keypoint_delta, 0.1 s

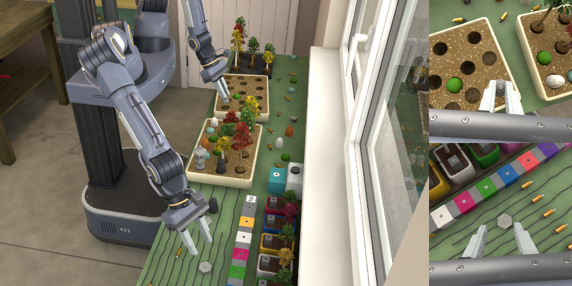R -32 842 697, 37 87 -33, -66 0 -75, 44. L 43 813 1400, 42 87 -26, -52 0 -85, 14. Base. Camera 917, 0 60 80, 100 -1 0

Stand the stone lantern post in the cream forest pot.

L501507499503499504499499496 B500500500
